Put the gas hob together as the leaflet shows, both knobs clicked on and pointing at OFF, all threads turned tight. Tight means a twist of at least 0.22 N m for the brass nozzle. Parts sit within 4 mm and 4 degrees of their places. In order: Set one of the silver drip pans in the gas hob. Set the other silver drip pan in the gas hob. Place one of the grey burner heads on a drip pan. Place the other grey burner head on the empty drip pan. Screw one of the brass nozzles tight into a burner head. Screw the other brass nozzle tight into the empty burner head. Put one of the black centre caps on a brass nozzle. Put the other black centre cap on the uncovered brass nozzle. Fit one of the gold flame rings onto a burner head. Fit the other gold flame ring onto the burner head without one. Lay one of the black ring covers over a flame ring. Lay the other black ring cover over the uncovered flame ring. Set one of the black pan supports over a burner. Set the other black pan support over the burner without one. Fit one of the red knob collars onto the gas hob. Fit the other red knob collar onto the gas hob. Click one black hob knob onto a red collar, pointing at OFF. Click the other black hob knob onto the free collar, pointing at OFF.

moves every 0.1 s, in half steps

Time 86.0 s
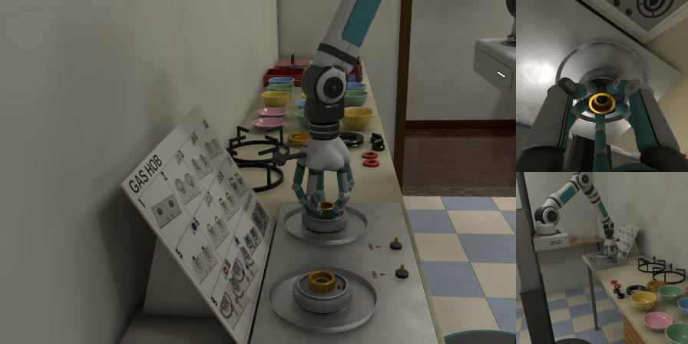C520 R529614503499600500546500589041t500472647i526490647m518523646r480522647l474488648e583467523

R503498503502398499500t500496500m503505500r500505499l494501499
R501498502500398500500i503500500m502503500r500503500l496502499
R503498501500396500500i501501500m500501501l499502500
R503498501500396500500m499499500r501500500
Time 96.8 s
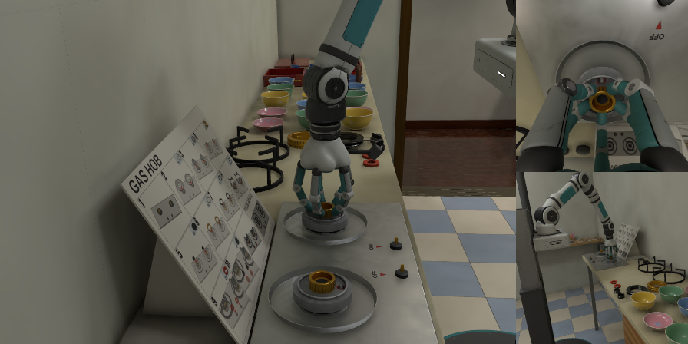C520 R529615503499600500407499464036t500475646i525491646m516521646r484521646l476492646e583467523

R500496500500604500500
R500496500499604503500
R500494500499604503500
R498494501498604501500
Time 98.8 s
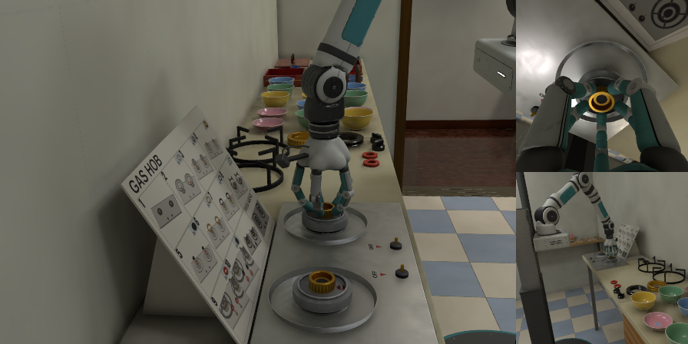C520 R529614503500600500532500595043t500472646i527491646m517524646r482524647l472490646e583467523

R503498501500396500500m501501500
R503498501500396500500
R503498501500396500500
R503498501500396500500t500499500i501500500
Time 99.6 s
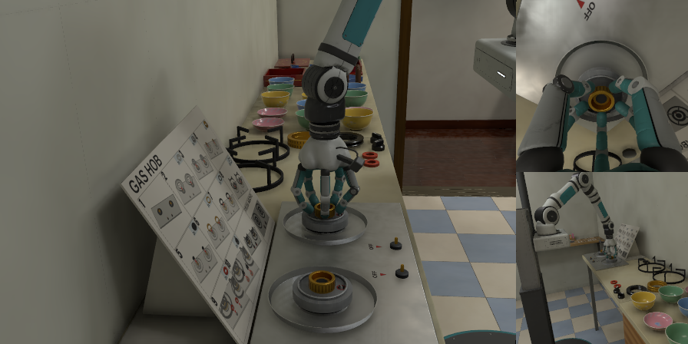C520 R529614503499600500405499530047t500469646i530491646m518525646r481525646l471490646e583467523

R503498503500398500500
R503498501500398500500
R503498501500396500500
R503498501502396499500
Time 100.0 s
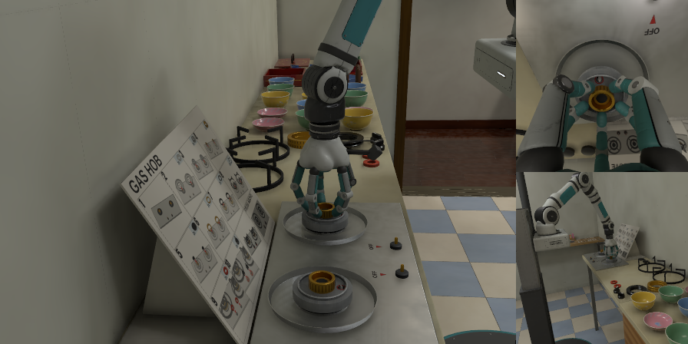C520 R529615503499600500412500453047t500469646i530491646m518525646r481525646l471490646e583467523

R501498502500398500500
R501498502500398500500
R503498501500398500500
R503498501500396500500
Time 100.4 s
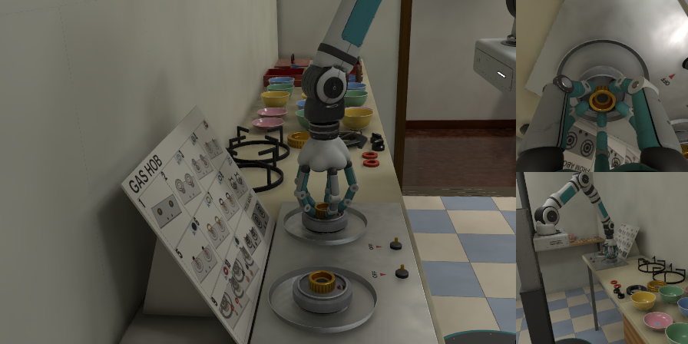C520 R529615503500600500471500404047t500469646i530491646m518525646r481525646l471490646e582467523

R503498501500396500500
R503496501500398500500
R503496501500398500500
R503498503500396500500
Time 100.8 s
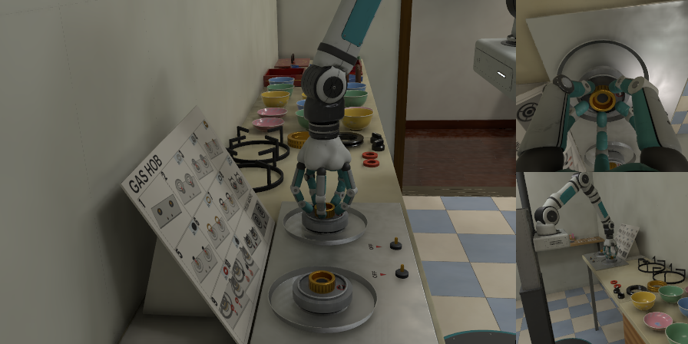C520 R529614503500600500548500412047t500469646i530491646m518525646r481525646l471490646e583467523

R503498503500396500500
R501498502500398500500t500502500i497501500m499499500r502498500l502501500
R501498502500398500500t500505500i494502500m497496500r504495500l506502500
R503498501500412500500t500509500i491503500m495493500r506493500l509503500
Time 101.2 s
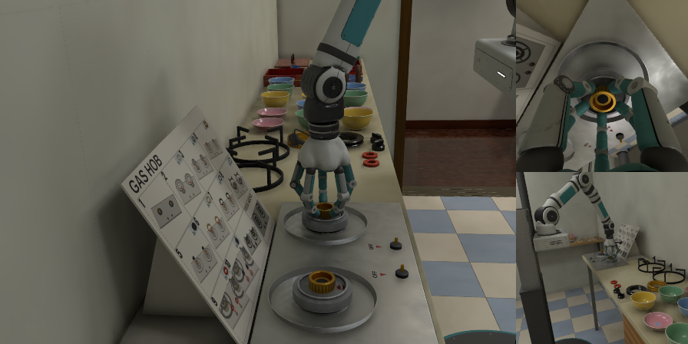C520 R529614503500600500596500472043t500471646i528491647m517524646r483524646l472491646e582467523

R503498501500454500500t500504501i495501500m495493501r503496500l504501500
R503498501501488502500t500499500i498500499m500499500r501499500l501501500
Rt500503497i492502495m497494496r505494496l507503496
Rt500509495i485505492m493489492r509489493l514505493
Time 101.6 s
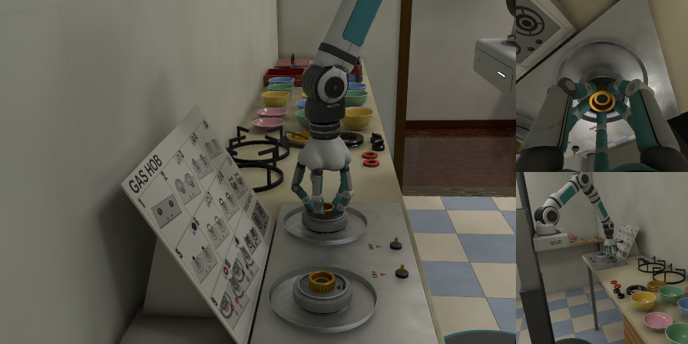C520 R529614503500600501600501493039t500473646i526492647m516523647r484522647l475491647e583467523

R501498502t500513494i480506490m489484490r512485490l519507490
Rl518506491
Rm490485492l517506491
R499496503
hold
Ri482506491
hold
R501496502498502501500
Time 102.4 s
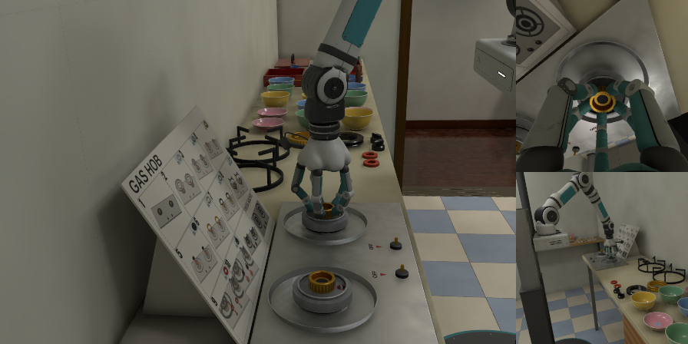C520 R529615503500600501600500492037t500475645i525492646m515523646r484521646l476492646e582467523

R501496502498534501500
R501496502500578500500
R501496502500600500500
R501496502500604500500
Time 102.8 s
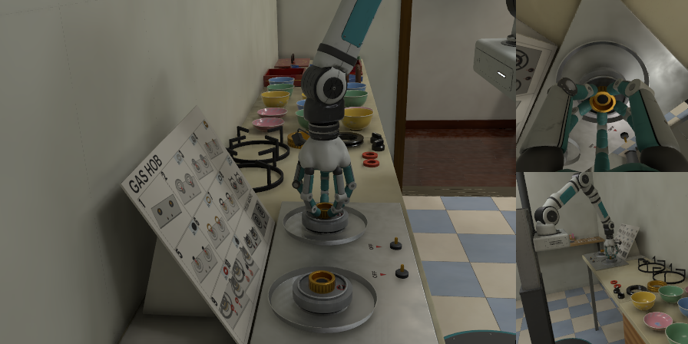C520 R529615503500600500585500447036t500475645i525492646m516522646r485521646l476493646e582467523

R501494502499604503500
R501494502499604503500
R501496502500604500500
R501496502500604500500
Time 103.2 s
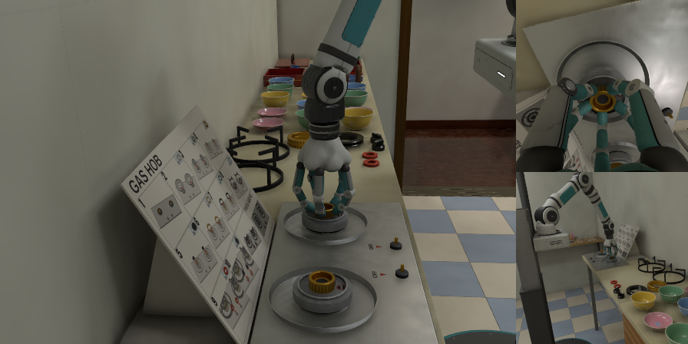C520 R529615503500600500521500402036t500475645i525492646m516522646r485521646l476493646e582467523

R500494500499604503500
R500494500499604503500i482508491m489485491l517504491
R500494500498604501500
R500494500500604500500
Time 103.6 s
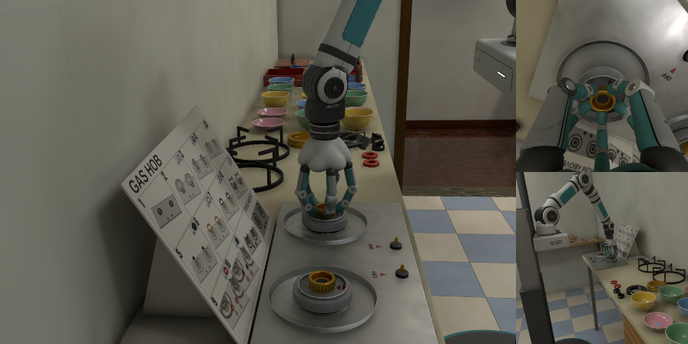C520 R529615503500600500445500417036t500475646i525492647m516522646r485521646l476492646e582467523

R498494501501604502500
R498494501499604503500
R498494501499604503500
R498494501501604502500
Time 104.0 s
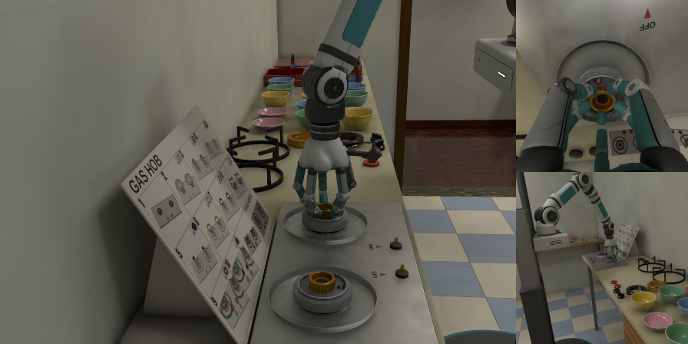C520 R529615503500600500402500481036t500474646i525492647m516522646r485521646l476492646e582467523

R498494501501604502500
R498494501499604503500
R498494501499604503500
R498494501499604503500
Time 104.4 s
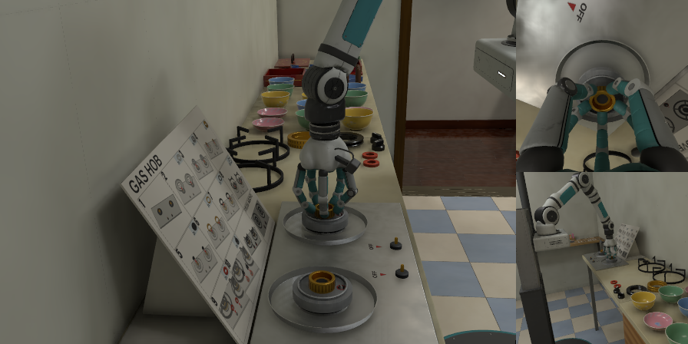C520 R529615503500600500418500557036t500474646i525490647m517521646r486521646l476493646e582467523

R498494501501604502500i483511491r509485492
R498494501501604502500i484514491m487489492r506483492l519499491
R499494503501604502500i486515491m485492493r503481492l521494491
R501494502498586501500m483495493r500479492l523488491
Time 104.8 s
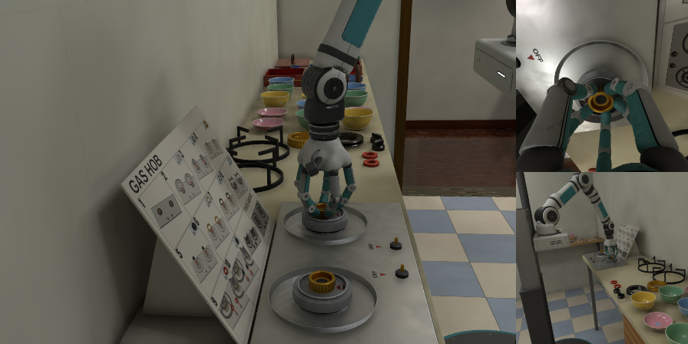C520 R529615503500600501481499598035t500474646i522491646m519515644r491525646l472500646e582467523

R503494503500558500500i488512492m483498494r497478492l525487490
R503494501500542500500r495476492
R503498501500496500500
hold
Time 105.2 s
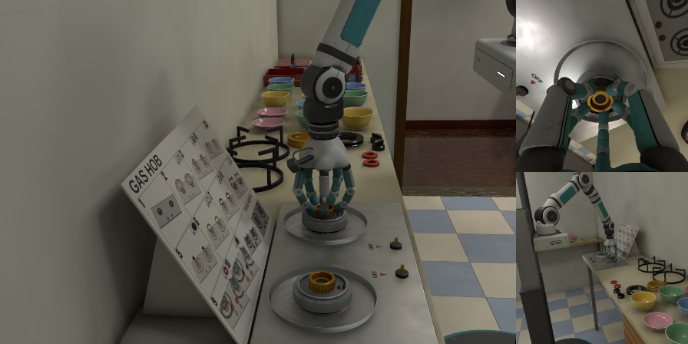C520 R529615504500600501504499600035t500473646i523493646m514519645r487522646l472494647e582467523

hold
Rm490493495r502481492l525495489
hold
R504498500498506501500i487508493m491494495r502481492
R504498500498540501500
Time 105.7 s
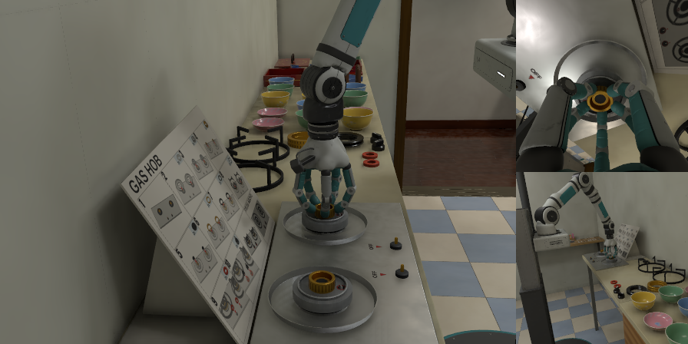C520 R529615504500600500502500600035t500473646i523494646m513520645r485521646l472492647e582467523

R504498499500578500500
R503498501501568502500t500514493m489494495r502479491l523502489
R503498501501532502500i486506493m489492494r505480490l518510490
Rt500512494i487505493l514516491
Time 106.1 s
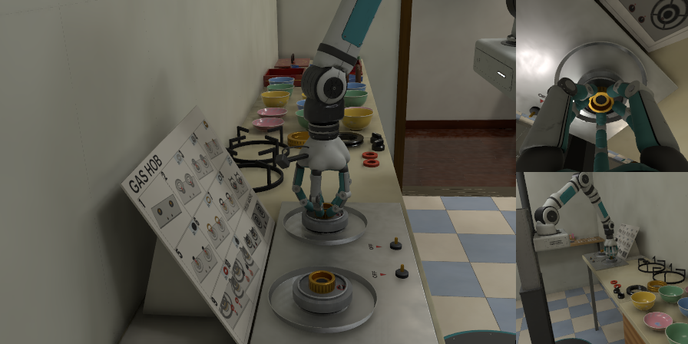C520 R529615503499600501541500591036t500475645i523494646m514521645r483522647l480482645e582467523

Rm489491494l513517492
Rt500510495i488504494m490491494r508483491l514513492
R503498503t500505498i495502498m495496498r503491497l506506497
Rt500499500i500500501m499500500r500499500l500499500
R503498503498498501500i501500500m500501500r499500500
R503498503498494501500t500499500l499500500
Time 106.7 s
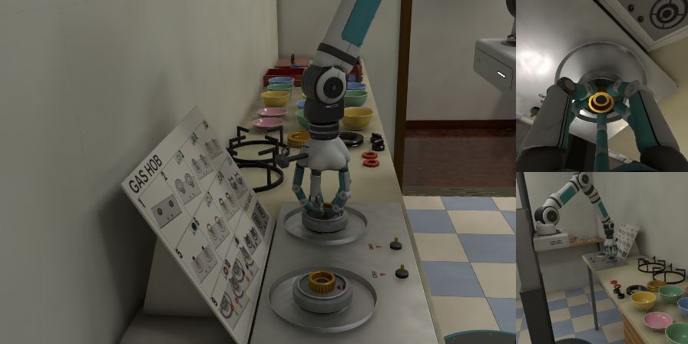C520 R529614503499600500540500591039t500473646i524493647m515522646r483524647l479481646e582467523

R503498503498466501500i501500499m500501499r499500499
R503498501500426500500t500499500i502500500m501502500r498501500l498501500
R503498501500404500500t500498500i502499500m502502500r498502500l498501500
R503498501500400500500t500498499i502499499l498500499
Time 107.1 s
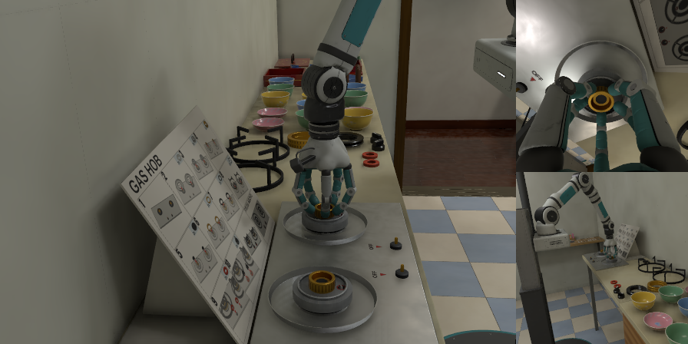C520 R529615503500600500494500600043t500472646i526493646m516524646r481524647l477481646e582467523

R501496502500400500500t500499500i497499500m500498501r504497499l496510501
R501496502500398500500t500499501m497495501l496510501
R501498502500418500500t500498501m496493501r504496500l496508501
R503498501500460500500i501499500m497496500r503496500
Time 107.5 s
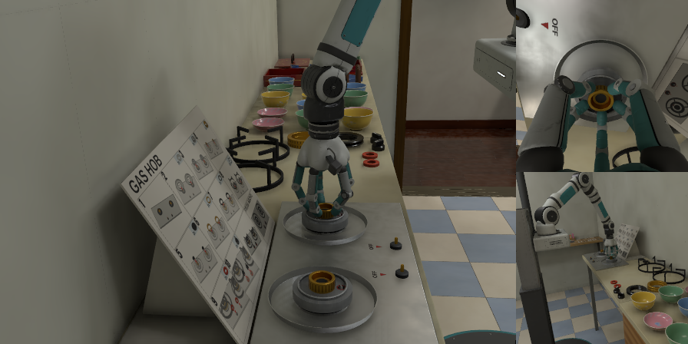C520 R529614503500600500430500571040t500470647i526492647m515521647r484522647l472490647e582467523

R503498501500490500500m500499500r503496500
Rt500503500i496501499m498496498r502497499l503501499
Rt500508497i488503495m493490494r506492495l510503496
Rt500512495i482505492m489485491r510487491l517505493
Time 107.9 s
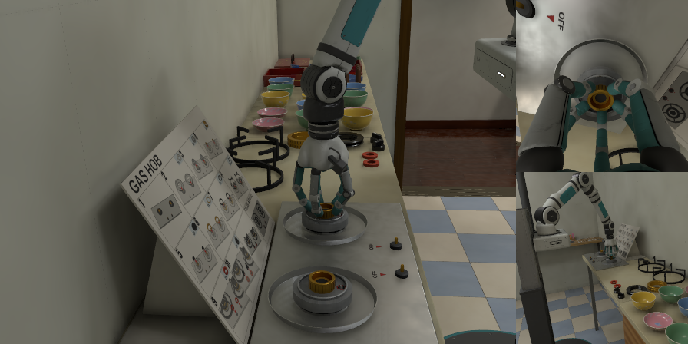C520 R529614503500600500427500568037t500470646i525492646m514520647r485520647l473491646e582467523

R503498501500520500500t500515493i478507488m486481487r513482487l521507489
R503498501498562501500m486481487l521507489
R503496501498576501500r512481488l521505489
R503496501500548500500i480512488m482484487r508479488l523500489
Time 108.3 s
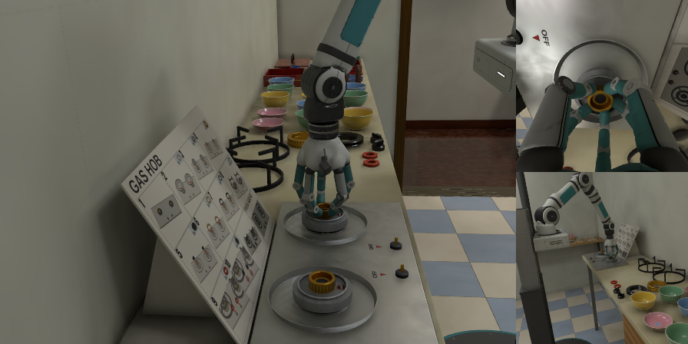C520 R529615503500600499454500589035t500472646i522487646m517515646r491523646l472498645e582467523

Ri482516489m480487488r505477489l524494490
Ri484519489m478489488r503476489l525492490
Ri485520489m477489488r502475489l525491489
Rt500508497i488509494m489491494r505487494l515499494
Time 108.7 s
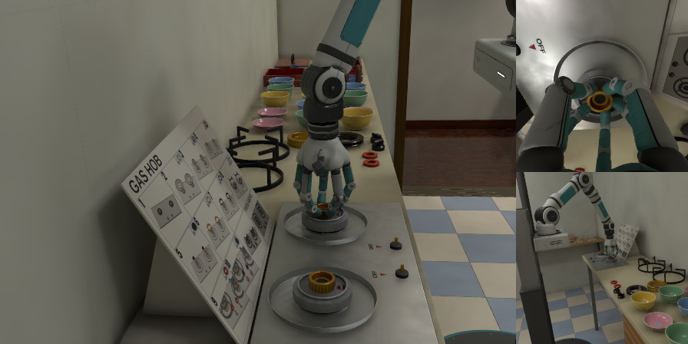C520 R528615503500600500459500591034t500472646i522490646m517515646r491523646l472495646e582467523

Rt500501499i497499499m498499499r501497499l503502499
Rt500499500i499496500m501500500r500501500l500503500
Ri500497500m500501500l500502500
Ri500497499m500501499r499500499l500501499
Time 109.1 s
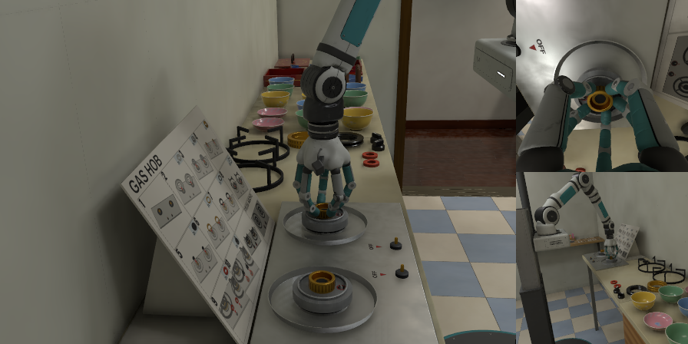C520 R529614503500600500460500592038t500471646i524490646m520515646r491525646l470497646e582467523

Rt500499499i500497499m500501499r499500499l499501499
R503492503t500498499i500496499m500501499r498500499
R503476503t500494500i505496500m502506500r494503500l495498500
R498460505500494500500t500491501i512497500m505514500r489507500l493493500
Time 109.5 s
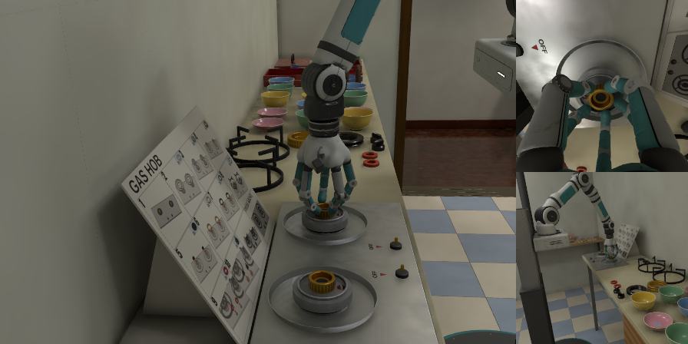C520 R529612503500600500460500592042t500468645i525485645m520517646r489526645l469498646e583465524

R483452517500478500500t500491501i513500501m505515501r489507501l492492501
R467454532500460500500i510502501m503511501r492505501l495493501
R455466545500444500500t500498501i505503501l498496501
R448478554500434500500m499502500r498501500
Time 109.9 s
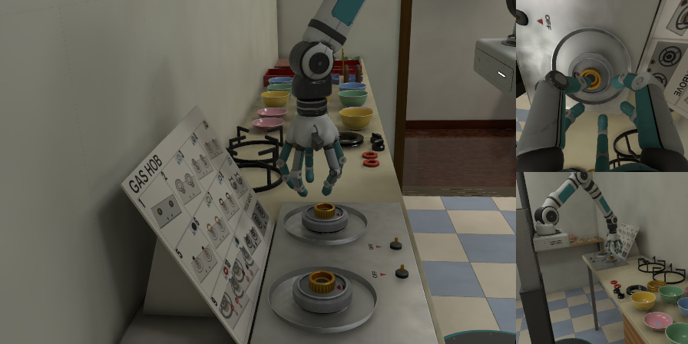C520 R522603510500600500436500577063t500460646i537486646m524531647r478532646l462489647e585462529

R444488555500430500500l500499500
R442492556500430500500r499500500l500499500
R442496556500430500500
R441498554500430500500
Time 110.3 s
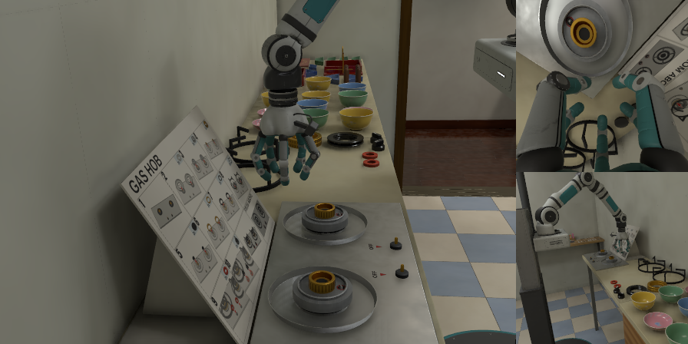C520 R509602522500600499406501533064t500460647i538487647m523532646r477533646l462488647e579467535

R441498554500430500500
R439498553501430502500
R435498548501432502500
R434498540500432500500
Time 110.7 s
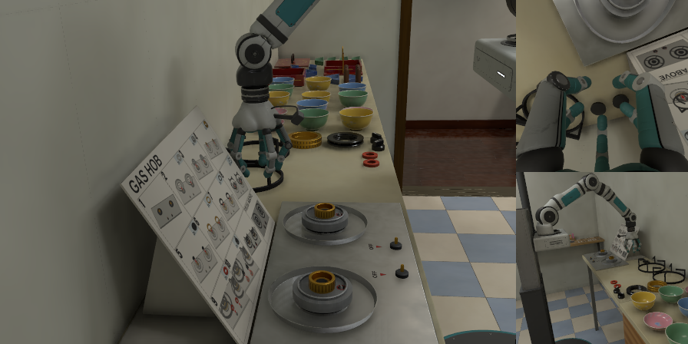C520 R494602533501600500402501481064t500460647i538487647m523532646r477533646l462488647e573475541

R430498529500432500500
R430502514501434502500
R437508498501440502500
R452516491500452500500
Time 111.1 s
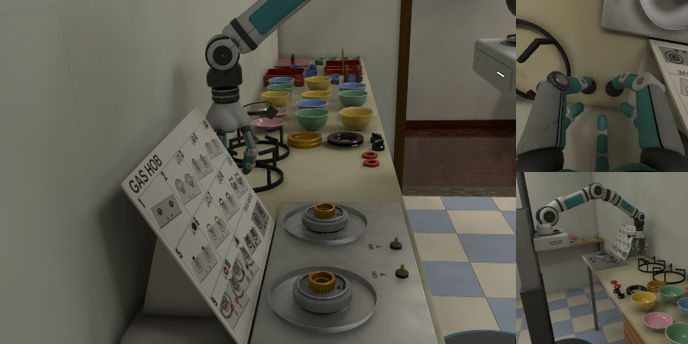C520 R479603536501600500423501436064t500460647i538487647m523532646r477533646l462488647e567489542

R474526488500474500500
R493528492499492503500
R500516496499498503500
R504506499
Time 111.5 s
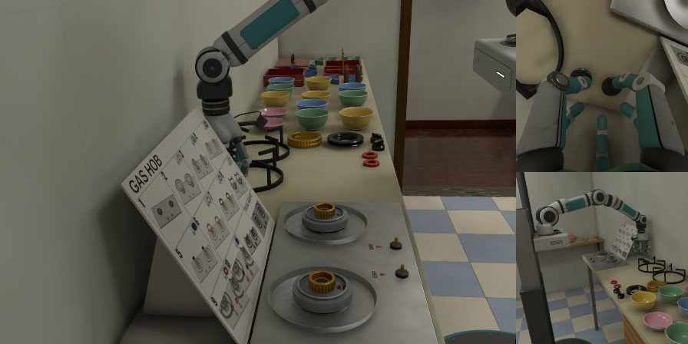C520 R475608534501600500432501427064t500460647i538487647m523532646r477533646l462488647e565498541

hold
R503498501
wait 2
R503498501
hold
R504498500
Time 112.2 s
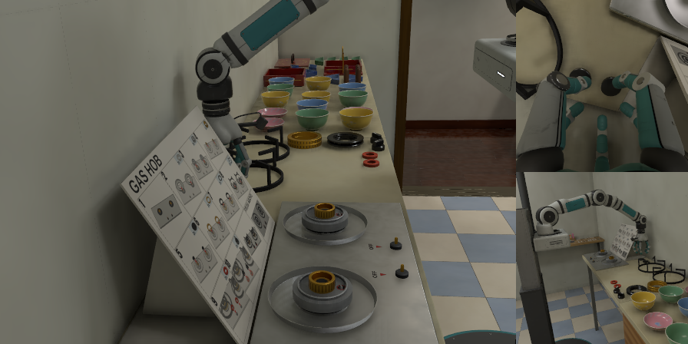C520 R475609534501600500432501427064t500460647i538487647m523532646r477533646l462488647e565498541

hold
R503498501
hold
hold
R502514499
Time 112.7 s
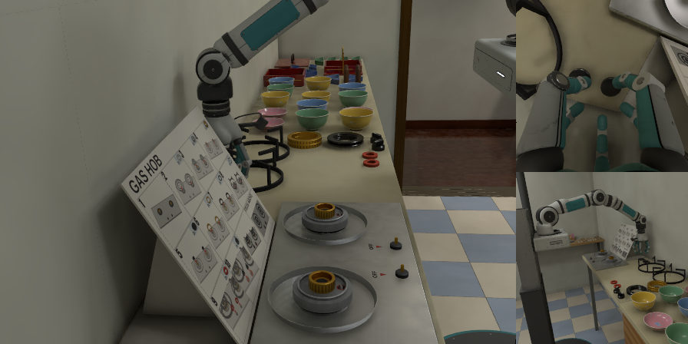C520 R475609534501600500432501427064t500460647i538487647m523532646r477533646l462488647e565498541

R500532496499500503500
R500548489
R501552485
R501550485
